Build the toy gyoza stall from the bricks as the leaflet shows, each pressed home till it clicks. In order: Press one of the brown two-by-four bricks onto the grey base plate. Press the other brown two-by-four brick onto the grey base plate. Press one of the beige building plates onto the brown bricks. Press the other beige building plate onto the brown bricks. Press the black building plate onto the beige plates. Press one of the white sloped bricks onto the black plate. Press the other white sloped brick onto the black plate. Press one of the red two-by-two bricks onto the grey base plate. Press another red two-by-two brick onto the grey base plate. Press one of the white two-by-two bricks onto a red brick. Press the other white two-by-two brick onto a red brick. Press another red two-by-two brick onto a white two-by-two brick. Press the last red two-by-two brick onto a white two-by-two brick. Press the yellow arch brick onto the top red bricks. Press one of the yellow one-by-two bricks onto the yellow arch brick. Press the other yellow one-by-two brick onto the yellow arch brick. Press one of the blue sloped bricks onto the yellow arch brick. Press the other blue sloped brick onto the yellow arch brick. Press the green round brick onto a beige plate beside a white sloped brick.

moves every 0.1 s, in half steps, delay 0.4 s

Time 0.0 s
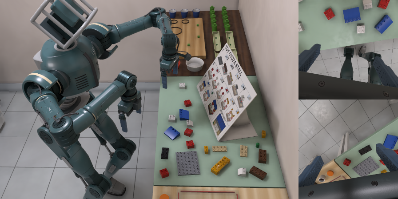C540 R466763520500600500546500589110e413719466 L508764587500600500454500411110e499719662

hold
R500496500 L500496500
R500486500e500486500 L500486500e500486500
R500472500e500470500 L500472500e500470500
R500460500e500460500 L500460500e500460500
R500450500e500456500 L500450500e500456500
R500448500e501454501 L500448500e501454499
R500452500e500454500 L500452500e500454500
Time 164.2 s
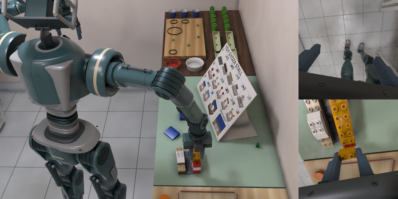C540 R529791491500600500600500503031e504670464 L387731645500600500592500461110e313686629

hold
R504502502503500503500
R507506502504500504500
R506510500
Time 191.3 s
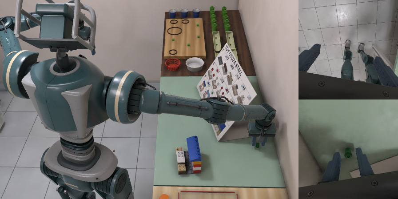C540 R603814525500600509400500508032e546722487 L408731608500600500592500461110e334686593

hold
R500500500500500500468
R500500500
hold
hold
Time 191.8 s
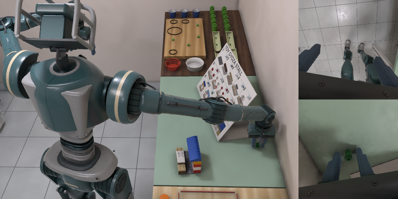C540 R604815525501600509400500508032e545724489 L408731608500600500592500461110e334686593

hold
hold
R500494500
R500462500500498500500
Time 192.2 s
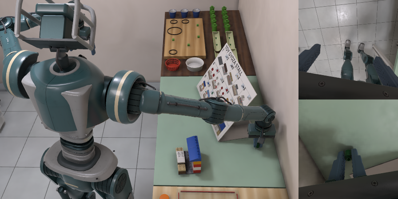C540 R604815525501600509400500508014e545724489 L408731608500600500592500461110e334686593

R500424500500492500500
R496392496500480500500
R488376490500470500500
R468378475500462500500
R446392460501456501500
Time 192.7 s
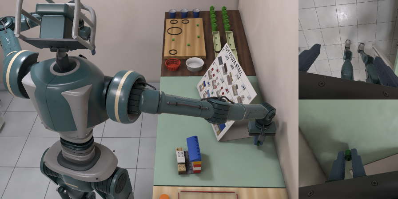C540 R604809525501600508400500506014e546721486 L408731608500600500592500461110e334686593

R422422444500450503500
R401452437499448501500
R384474447499444501500
R372490467499442501500
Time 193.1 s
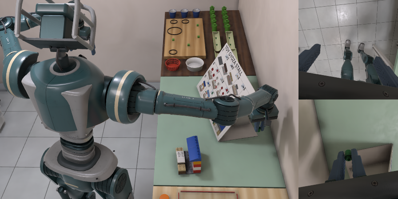C540 R599784521500600509402501482014e550705468 L408731608500600500592500461110e334686593

R367502491499442501500e476480454
R365510509499442501500
R368514523500442503500
R368518529500442503500
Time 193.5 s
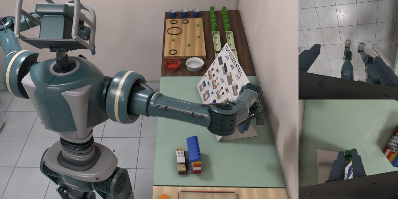C540 R576773509496600507417501445014e543693446 L408731608500600500592500461110e334686593

R369520533499446501500
R373526532499448501500
R383548528499452501500
R399570524500458500500
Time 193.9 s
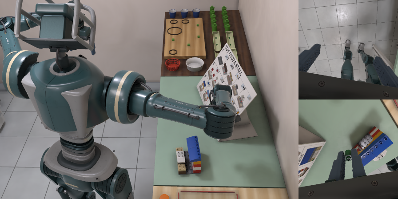C540 R547775512493600505448501415014e540690440 L408731608500600500592500461110e334686593

R430584519500466500500
R460588510500474500500
R484576504500484500500
R497554500500490500500
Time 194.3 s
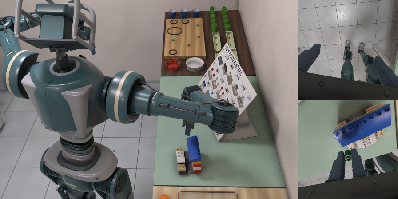C540 R520784518492600501484500401014e545696450 L408731608500600500592500461110e334686593

R501526499
R500508500
R500500500
hold
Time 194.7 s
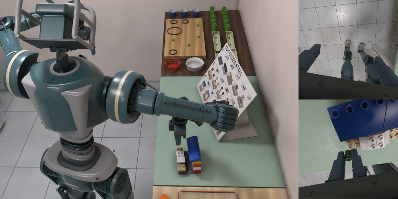C540 R512801520492600500501500400014e548707463 L408731608500600500592500461110e334686593

hold
R500502497501500501500
R499506493
R499508493501500501500
R500506497
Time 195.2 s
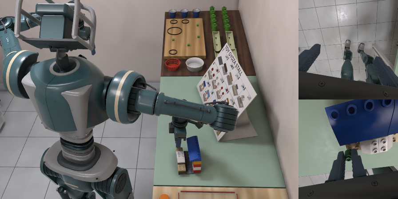C540 R512803520492600500503500400014e548709464 L408731608500600500592500461110e334686593

R501506499
R500508500
R500510500
R500510500
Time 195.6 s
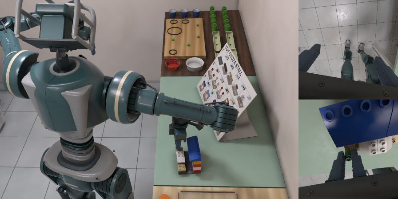C540 R511804519490600501503501400014e548709463 L408731608500600500592500461110e334686593

hold
hold
hold
R500506500
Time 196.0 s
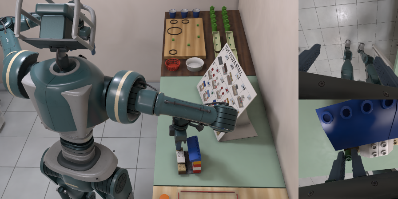C540 R512806519490600501503501400014e548710464 L408731608500600500592500461110e334686593

R500510500
R499516501
R497522500e501508513
R497524500e501508513
R499522499
R499512499
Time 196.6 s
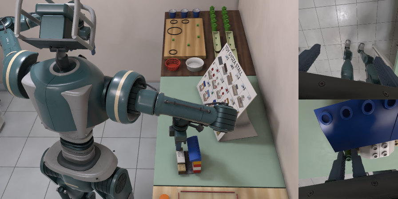C540 R512806519490600501503501400014e548710464 L408731608500600500592500461110e334686593

R500502500
R500498500
R500494500
hold
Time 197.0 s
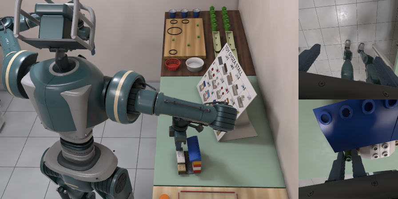C540 R512807519491600501502501400014e548710465 L408731608500600500592500461110e334686593

hold
hold
R500502500
R500504500
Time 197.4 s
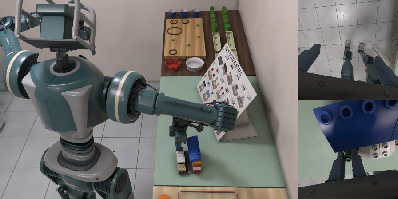C540 R512806519490600501503501400014e548710465 L408731608500600500592500461110e334686593

R500504500
hold
hold
R500500500500500500510
R500500500500500500508
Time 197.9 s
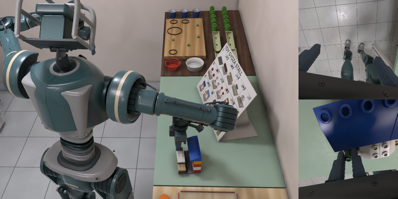C540 R512807519490600501503501400014e548710465 L408731608500600500592500461110e334686593

hold
hold
R500498500
R500488500
